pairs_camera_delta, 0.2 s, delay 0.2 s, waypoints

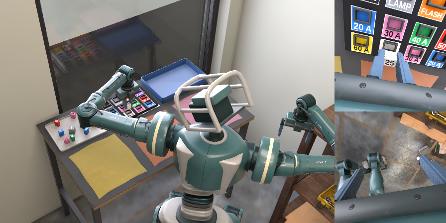R 564 112 1824, -3 71 70, 95 24 -20, 110. L -197 -33 2050, -3 71 70, 80 -40 44, 22. Base. Camera 1493, 3 -71 -70

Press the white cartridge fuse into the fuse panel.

R: position x=+0 y=+0 z=+0 rotation rx=-0.1 ry=-0.2 rz=-0.5 | L: position x=+0 y=+6 z=+6 rotation rx=+0.1 ry=+0.1 rz=+0.1 grip=-21 | base forward=+0 left=+0 turn_left=+0.0
